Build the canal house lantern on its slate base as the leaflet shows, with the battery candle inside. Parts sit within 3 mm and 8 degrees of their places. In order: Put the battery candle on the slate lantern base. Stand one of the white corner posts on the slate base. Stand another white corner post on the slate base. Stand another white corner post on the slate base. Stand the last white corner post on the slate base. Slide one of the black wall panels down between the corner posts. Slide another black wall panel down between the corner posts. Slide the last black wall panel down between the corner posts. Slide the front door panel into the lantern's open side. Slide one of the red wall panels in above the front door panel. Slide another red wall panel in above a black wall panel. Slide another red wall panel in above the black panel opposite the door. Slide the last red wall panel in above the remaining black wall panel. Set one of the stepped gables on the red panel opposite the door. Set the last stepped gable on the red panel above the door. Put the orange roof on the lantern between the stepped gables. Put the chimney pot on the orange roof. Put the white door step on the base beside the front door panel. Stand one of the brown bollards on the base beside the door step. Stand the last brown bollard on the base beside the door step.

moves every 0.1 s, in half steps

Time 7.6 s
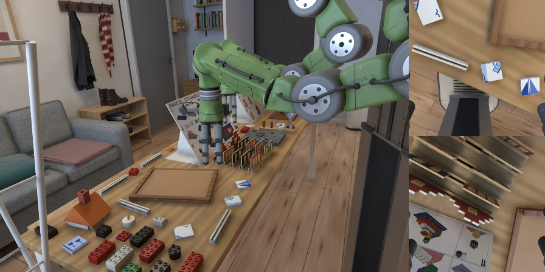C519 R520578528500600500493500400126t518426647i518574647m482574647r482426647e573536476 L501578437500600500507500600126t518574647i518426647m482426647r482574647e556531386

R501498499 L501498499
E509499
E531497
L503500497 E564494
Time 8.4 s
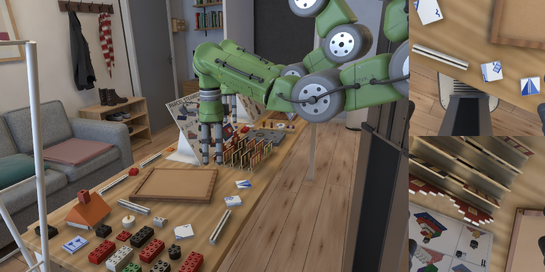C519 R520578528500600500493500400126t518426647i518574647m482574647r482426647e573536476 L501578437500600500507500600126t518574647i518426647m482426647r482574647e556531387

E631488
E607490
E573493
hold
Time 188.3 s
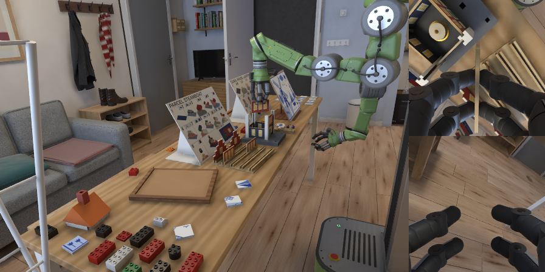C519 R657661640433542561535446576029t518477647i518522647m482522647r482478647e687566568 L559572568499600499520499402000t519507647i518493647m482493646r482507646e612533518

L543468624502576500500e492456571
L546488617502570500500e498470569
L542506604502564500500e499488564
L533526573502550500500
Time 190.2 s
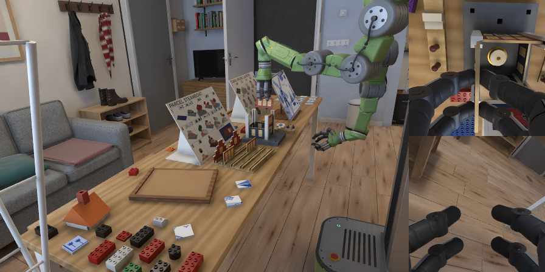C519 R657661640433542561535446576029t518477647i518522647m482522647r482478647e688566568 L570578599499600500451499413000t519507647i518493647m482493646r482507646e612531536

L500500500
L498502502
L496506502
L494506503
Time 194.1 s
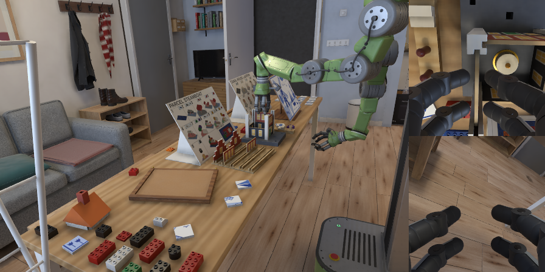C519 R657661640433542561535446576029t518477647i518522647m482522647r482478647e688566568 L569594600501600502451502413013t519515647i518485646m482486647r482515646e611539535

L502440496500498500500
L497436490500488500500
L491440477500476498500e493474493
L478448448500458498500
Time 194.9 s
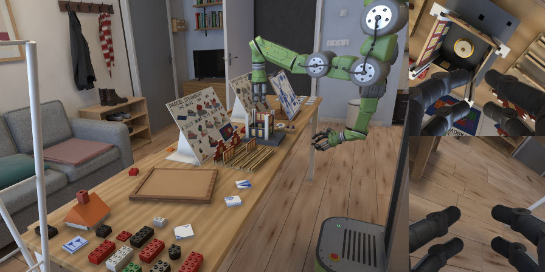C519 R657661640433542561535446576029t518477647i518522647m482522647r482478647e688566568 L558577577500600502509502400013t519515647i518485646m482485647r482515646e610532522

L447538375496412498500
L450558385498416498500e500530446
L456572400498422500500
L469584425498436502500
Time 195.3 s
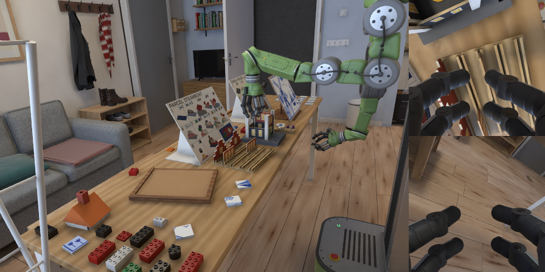C519 R657661640433542561536446576029t518477647i518522647m482522647r482478647e687567568 L547589553501600501566500425013t519515647i518485646m482485647r482515646e610537510

L480582452498452502500
L493566477498472502500
L499544494498488502500
L502522500
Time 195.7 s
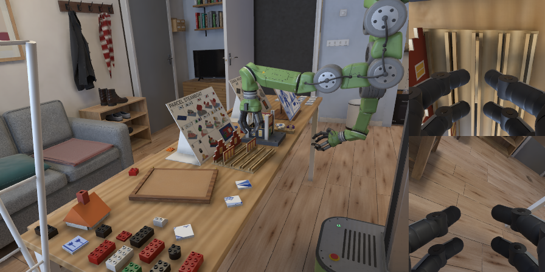C519 R657661640433542561535446576029t518477647i518522647m482522647r482478647e687567568 L545603546500600500582500443013t519515647i518485646m482485647r482515646e611543507

hold
hold
hold
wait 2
L502498502
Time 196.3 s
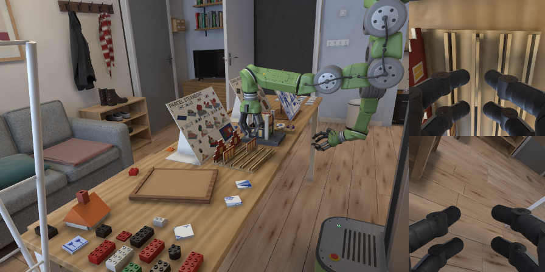C519 R657661640433542561535446576029t518477647i518522647m482522647r482478647e687567568 L545604546500600500582500443013t519515647i518485646m482485647r482515646e611544507

hold
hold
hold
L502510500500498500500
L502522500
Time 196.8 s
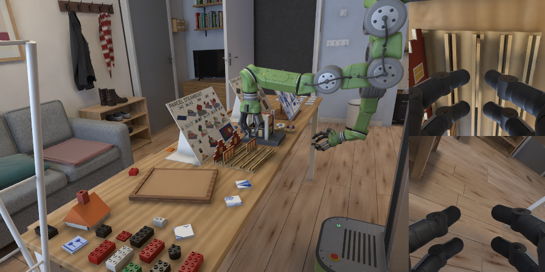C519 R657661640433542561535446576029t518477647i518522647m482522647r482478647e687567568 L545605547500600500582500443013t519515647i518485646m482485647r482515646e611544507

L500530498
L500532498
L502530498
L502528498t500496499i500502500m500503500r500498500
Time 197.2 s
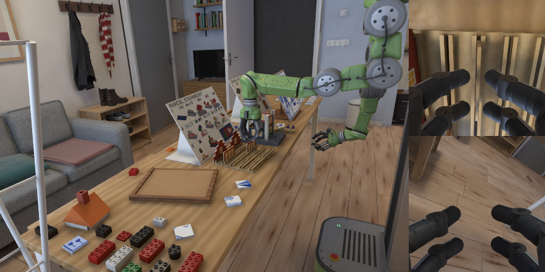C519 R657661640433542561535446576029t518477647i518522647m482522647r482478647e687567568 L545611546500600499582500443013t519515647i518485646m482485647r482515646e611546507

L502522498t500494499i500504500m500505500r500496500
L502514498t500494500i500504500m500505500
L502508500t500496500i500504500m500505500r500496500
Lt500496500i500505500m500505500r500496500
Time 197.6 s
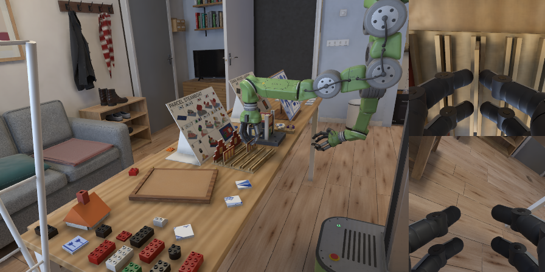C519 R657661640433542561535446576029t518477647i518522647m482522647r482478647e687567568 L545615546500600500582500443004t519509647i518489646m482490647r482511646e611548507

Lt500495500m500505500r500496500
Lt499500500i500505500m500500499r500496500
Lt500500499i500500499m500500499r500498500
Lt500493496i500510495m500512494r500492496
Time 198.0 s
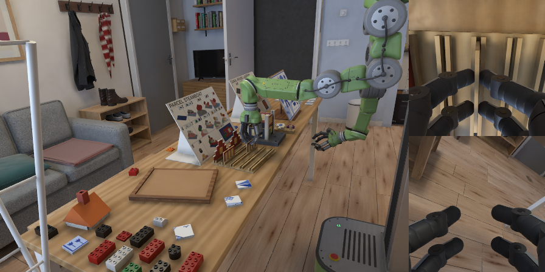C519 R657661640433542561535446576029t518477647i518522647m482522647r482478647e687567568 L545615546500600500582500443001t518509647i518491647m482490647r482509647e611548507

Lt500485493i500518491m500521490r500484491
Lt500481491i500524487m500527486r500477487
L500496500m500525487
L500484500
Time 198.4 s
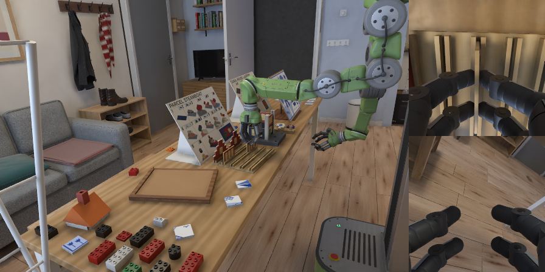C519 R657661640433542561535446576029t518477647i518522647m482522647r482478647e687567568 L545615546500600500582500443000t518507646i518492646m482493646r482507646e611548507

L502470500
L502454500
L502442498
L502438498
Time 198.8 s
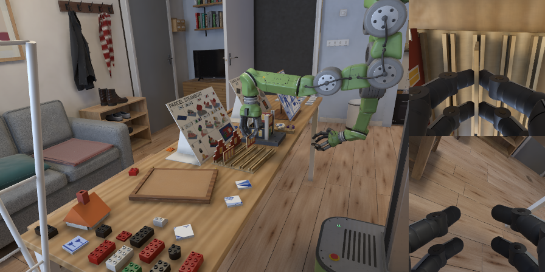C519 R657661640433542561535446576029t518477647i518522647m482522647r482478647e687567568 L545606546500600500582500443000t518506646i518492646m482493646r482507646e611544507

L502434502e496476502
L504420514500498500500e491468509
Re500498502 L505406530e488454518
L510402553500496498500
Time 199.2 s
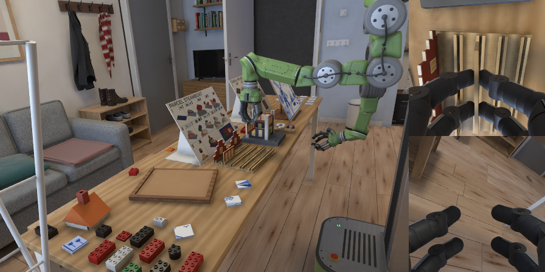C519 R657661640433542561535445576029t518477647i518522647m482522647r482478647e688566568 L545589549499600500583501444000t518506646i518492646m482493646r482507646e610537509

L515406575500496498500
L515416595500494500500
L519430609500494500500e475456565
L522450616500494500500e476464573
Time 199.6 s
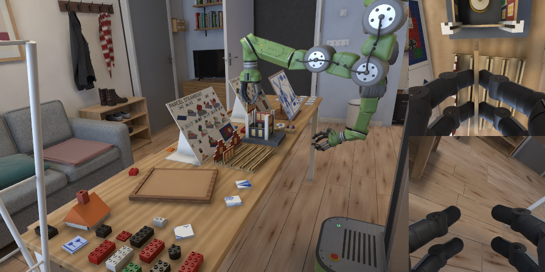C519 R657661640433542561535446576029t518477647i518522647m482522647r482478647e687566568 L548572569500600499585500448000t518506646i518492646m482493646r482507646e606525520

L520468620e477470577
L519490609502496500500
L517512591502496500500
L511530563502496500500
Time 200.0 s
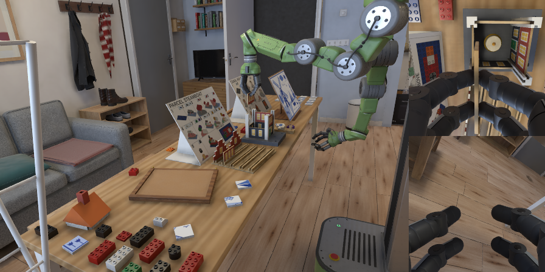C519 R657661640433542561535446576029t518477647i518522647m482522647r482478647e687567567 L552569593500600499587499450000t518506646i518492646m482493646r482507646e602519536

L508542535
L504542514
L500532500
L500516496502500502500
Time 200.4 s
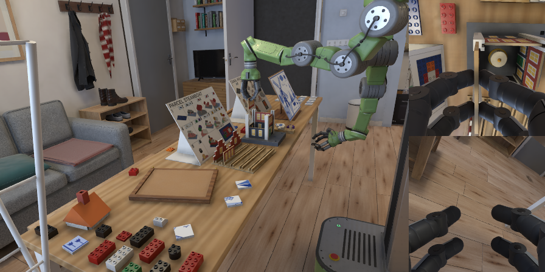C519 R657661640433542561535446576029t518477647i518522647m482522647r482478647e687567567 L553577598501600499587499451000t518506646i518492646m482493646r482507646e601522539

L500506496
hold
hold
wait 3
L502498496
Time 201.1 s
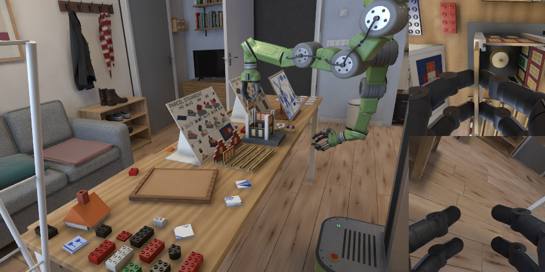C519 R657661640433542561535446576029t518477647i518522647m482522647r482478647e687567567 L553578598500600500587500451000t518506646i518492646m482493646r482507646e602523539

hold
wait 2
L500500496
L499502492
L499504488500502500500m500523488
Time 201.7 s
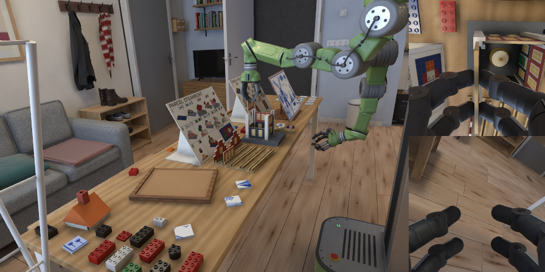C519 R657661640433542561535446576029t518477647i518522647m482522647r482478647e687567567 L552578597500600499587500451000t518506646i518492646m482493646r482507646e602523538

L499504488
L499504488500502500500
L499504490500502500500
L499504494
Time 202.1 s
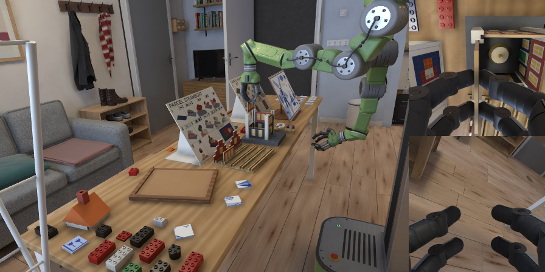C519 R657661640433542561535446576029t518477647i518522647m482522647r482478647e687567567 L552580595500600499586500450000t518506646i518492646m482493646r482507646e602524537

L502504498
L502508498
L502510498
L502510498
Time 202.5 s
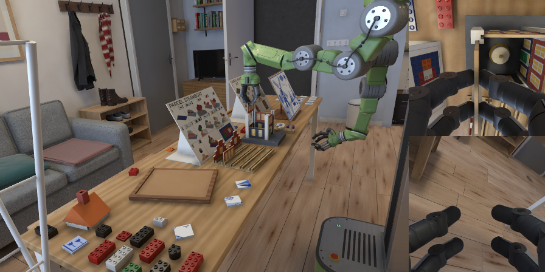C519 R657661640433542561535446576029t518477647i518522647m482522647r482478647e687567567 L552582595500600499586500450000t518506646i518492646m482493646r482507646e602525537

L502506500
Le500516500
hold
L502500498
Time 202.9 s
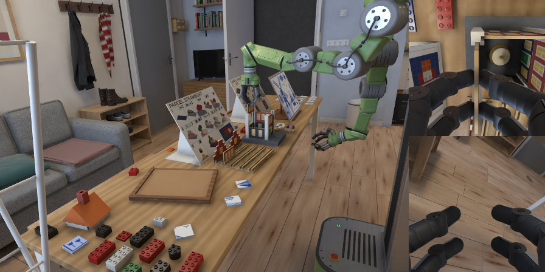C519 R657661640433542561535446576029t518477647i518522647m482522647r482478647e687567567 L552582595500600499586500450000t518506646i518492646m482493646r482507646e602527537

hold
L502508496
L502522496502500502500
L502542498
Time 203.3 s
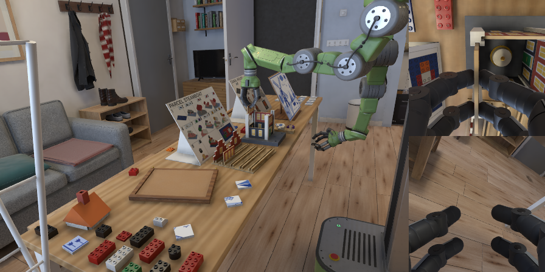C519 R657661640433542561535446576029t518477647i518522647m482522647r482478647e687567567 L552586595499600500586501450000t518506646i518492646m482493646r482507646e602529536

L502558498502502502500
L502556498
L502540496
L502522498
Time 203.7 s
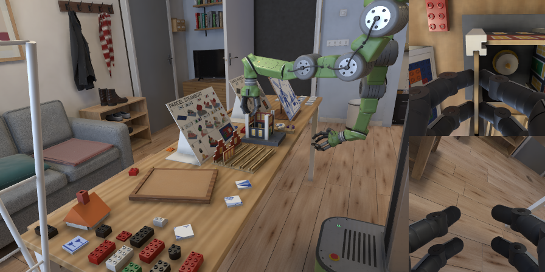C519 R657661640433542561535446576029t518477647i518522647m482522647r482478647e687567567 L552597595499600501586501449000t518506646i518492646m482493646r482507646e603534535

L502512498m499523488r499477487
L502506498502500502500
L502500498
Le498510502
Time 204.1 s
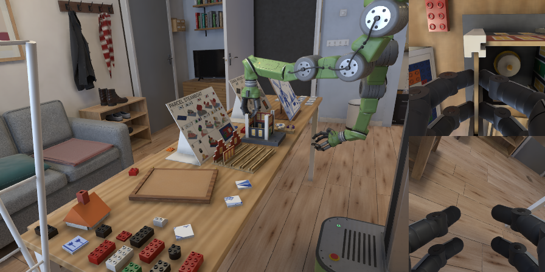C519 R657661640433542561536446576029t518477647i518522647m482522647r482478647e687567567 L552598595498600502586502449000t518506646i518492646m482493646r482507646e603536535

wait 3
L502498498500500500500t500491496i500512495m500512495r500488495
Lt500499500i500501500m500501500r500499500
Lt500501500i500499500m500499500r500501500
Lt500502500i500499500m500499500r500501500
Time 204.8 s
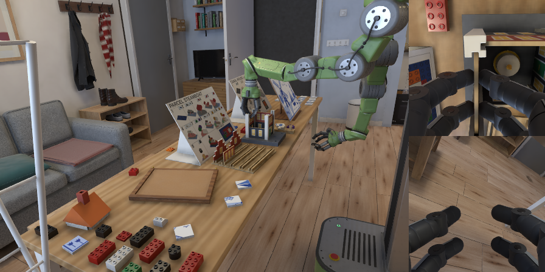C519 R657661640433542561535446576029t518477647i518522647m482522647r482478647e687567567 L552598595498600501586502449001t518508647i518490647m482491647r482509646e603536535

Lt500502499i500499499m500498499r500502499
Lt500502499i500498499m500498499r500502499
Lt500505500i500494500m500494500r500506500
Li500495500m500495500
Li500497501r500503501
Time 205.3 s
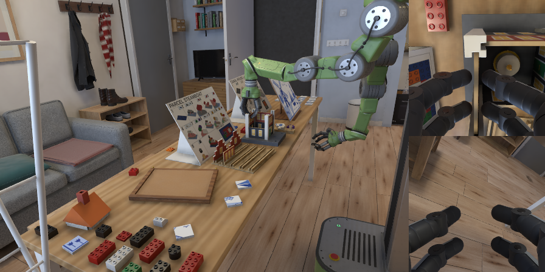C519 R657661640433542561535446576029t518477647i518522647m482522647r482478647e687567567 L552598595498600501586502449011t518513647i518486646m482487646r482514646e603536535

Lm500499500
L502490498t500501500
L502476498
L502458498
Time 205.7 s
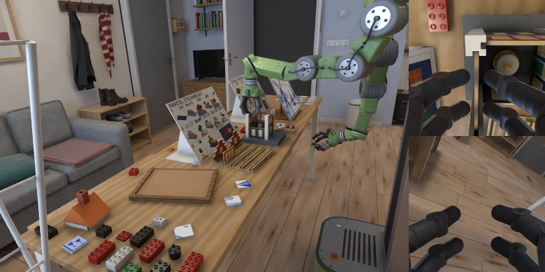C519 R657661640433542561535446576029t518477647i518522647m482522647r482478647e687567567 L552595595498600501586502449013t518514647i518485647m482486646r482514647e603535535

L502444498
L499436492
L494438483e497482494
L483446458500502502500e497494478
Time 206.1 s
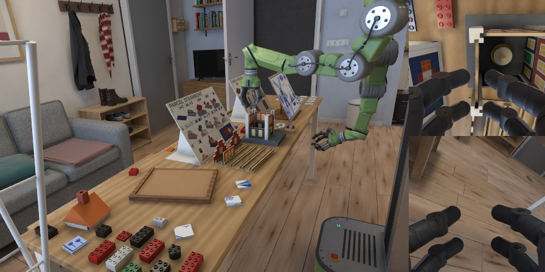C519 R657661640433542561536446576029t518477647i518522647m482522647r482478647e687567567 L551583593498600502586503449013t518515647i518485647m482486646r482514647e603530534

L469456423502502504500
L457470394503502506500
L451486375503502506500
L446500367503504506500
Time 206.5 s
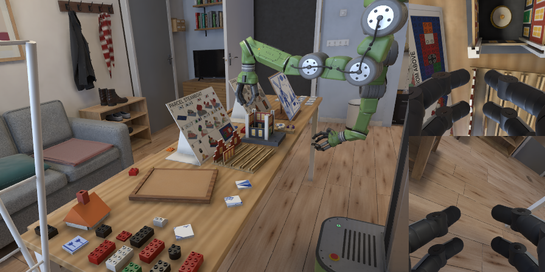C519 R657661640433542561536446576029t518477647i518522647m482522647r482478647e687567568 L543576573494600504585507447013t518515647i518485647m482486646r482514647e604533522

L444510368503504506500
L445522370503502506500
L445532374503502506500
L447548377501504506500
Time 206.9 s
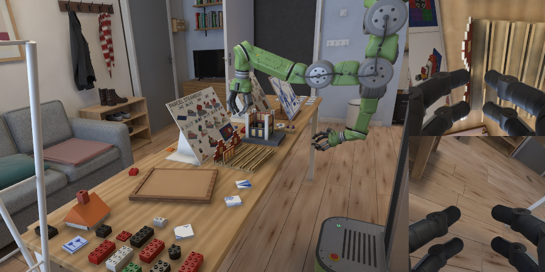C519 R657661640433542561535446576029t518477647i518522647m482522647r482478647e687567568 L530581545490599508583512446013t518515647i518485647m482486646r482514647e603539508

L448560385501504506500
L457570406503502506500
L467576437503502506500
L480570466
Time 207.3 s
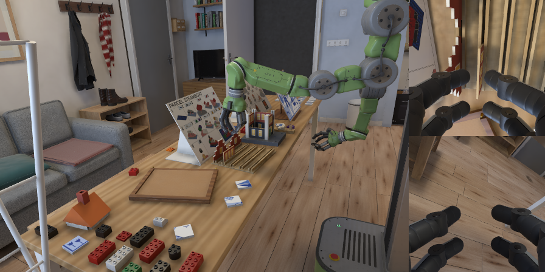C519 R657661640433542561535445576029t518477647i518522647m482522647r482478647e687567568 L521595525487599510581516444013t518515647i518485647m482486646r482514647e602547499

L489554489498500504500
L496532500
L500512504500500502500
hold
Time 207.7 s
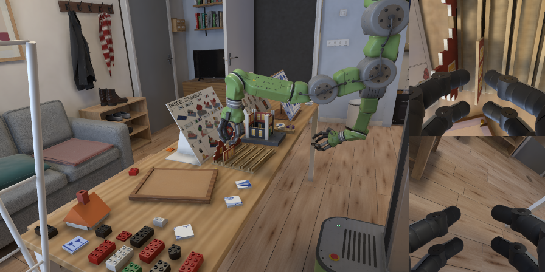C519 R657661640433542561535446576029t518477647i518522647m482522647r482478647e687567568 L519603524486599510581517444013t518515647i518485647m482486646r482514647e602551499

hold
hold
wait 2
L504498502
hold
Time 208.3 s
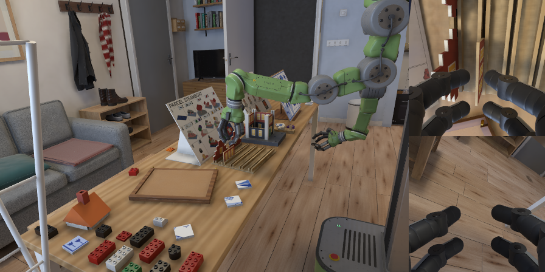C519 R657661640433542561535446576029t518477647i518522647m482522647r482478647e687567568 L519603524486598510581517444013t518515647i518485647m482486646r482514647e602551499

hold
hold
L500510500
L498522502
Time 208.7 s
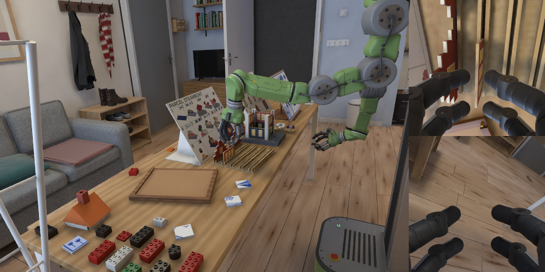C519 R657661640433542561535446576029t518477647i518522647m482522647r482478647e687567568 L519605524486598510581517444013t518515647i518485647m482486646r482514647e602551499

L496530502
L494532501
L496530500
L498526502t500497500i500503500m500502500r500497500
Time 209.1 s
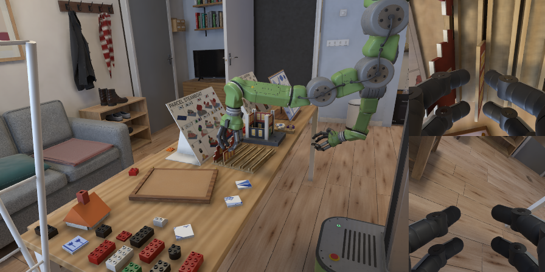C519 R657661640433542561535446576029t518477647i518522647m482522647r482478647e687567568 L518612525486599510581517444013t518515647i518485647m482486646r482514647e601553499

L498520502t500495500i500506500m500504500r500495500
L498514502t500495500m500505500
L500508500t500495500i500506500m500505500r500495500
Lt500495500i500506500m500505500r500495500
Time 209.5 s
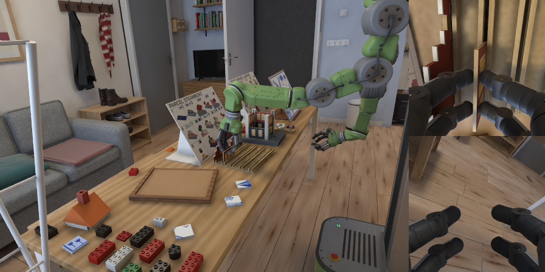C519 R657661640433542561535446576029t518477647i518522647m482522647r482478647e687567568 L517615525486599510581517444002t518509647i518491647m482490647r482509647e601553499

Lt500499500i500501500m500505500r500495500
Lt500496498i500506497m500505498r500495498
Lt500490495i500516492m500514493r500486493
L502500500t500484491i500524486m500522487r500478487
